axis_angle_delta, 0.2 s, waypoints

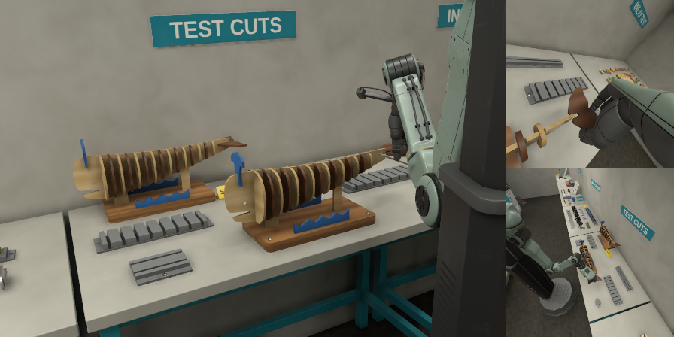R 573 -33 963, 4 1 -100, 84 -54 3, 24, tips 20 31 148, 19 95 150, 8 54 75, -14 52 67. Base. Camera -574 341 1307, 95 2 -31, 1 -100 -5

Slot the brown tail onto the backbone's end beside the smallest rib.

position: -0.3 0.8 0.0; rotation: 0.45 0.89 0.05 0.2; gripper: 0.9; thumb: 0.1 2.1 -0.6; index: 0.3 -2.4 -0.4; middle: 0.0 -0.1 0.1; ring: 0.0 0.0 0.0
base: 0.0 0.0 0.0
